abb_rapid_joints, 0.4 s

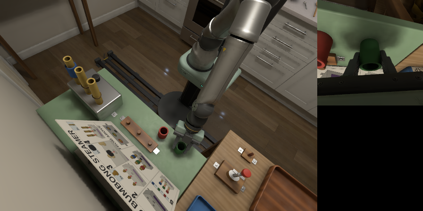R joints -38 29 -11 122 -21 0 32, 517 236 33, 46 15 -87, -32 95 -1, 42. Torso joints 510. Camera 759 230 713, -42 -26 -87, -68 73 11
MoveAbsJ [-38.1,29.4,-11.2,122.0,-21.1,0.5,32.0], vmax, fine, tool0;
g_MoveTo 41.9;
Set_torso [510.0];

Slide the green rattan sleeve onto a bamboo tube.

MoveAbsJ [-35.4,25.0,-8.4,121.7,-21.2,5.1,31.0], vmax, fine, tool0;
g_MoveTo 32.1;
